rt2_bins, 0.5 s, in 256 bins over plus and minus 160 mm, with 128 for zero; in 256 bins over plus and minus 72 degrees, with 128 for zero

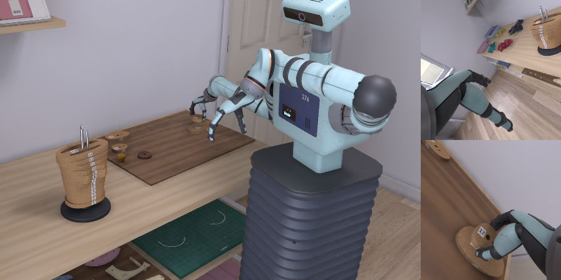R 59 -672 835, 0 0 -100, 30 -95 0, 49, tips 13 9 104, 18 70 105, 3 70 105. L 430 118 1156, 0 0 -100, -100 0 0, 81, tips 13 10 103, 18 -89 104, 3 -90 105. Base. Camera 1071 1061 1668, -48 -77 -42, -86 50 6

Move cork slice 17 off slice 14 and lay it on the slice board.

0 214 157 129 128 128 127 146 128 128 128 128 128 128 128 128 128 129 128 128 128 128 128 0 128 128 128 128 128 128 128 128 128 128 128 128
